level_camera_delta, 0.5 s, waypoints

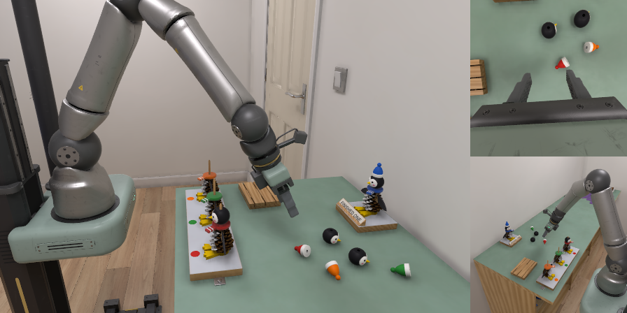R 124 364 653, 42 90 10, 22 0 -98, 60. Base. Camera 485, 0 35 94, 100 0 0

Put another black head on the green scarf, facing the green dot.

R658550442500521499500 B500500500
